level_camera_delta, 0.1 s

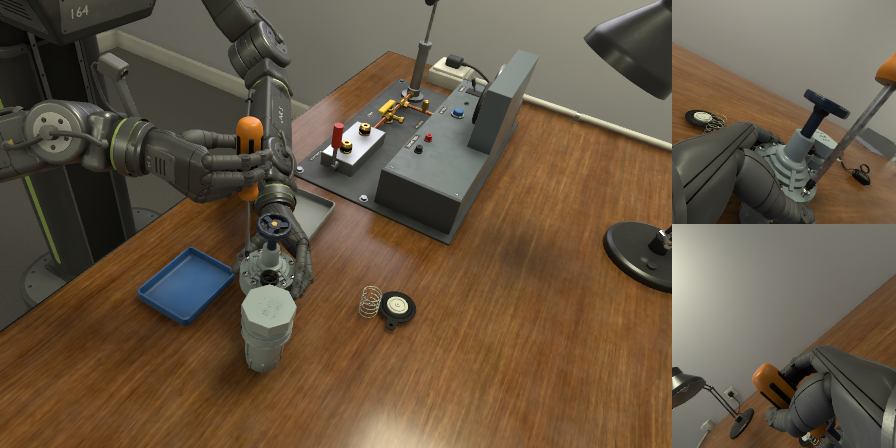R -50 319 461, 88 10 47, 48 -5 -88, 23, tips 13 21 104, 20 56 105, 6 57 105, -8 34 55, -18 33 49. L -33 496 429, -39 31 -87, -91 0 42, 71, tips 13 1 105, 17 -87 105, 3 -78 106, -11 -77 103, -23 -77 90. Camera 566, 8 67 74, 99 -12 0

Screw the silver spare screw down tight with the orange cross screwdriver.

R496499498500483500484t501512497i499495499m499494498r500500497l501500498 L500501500500500500485t498480501i499508502m500514498r501501500l500500500
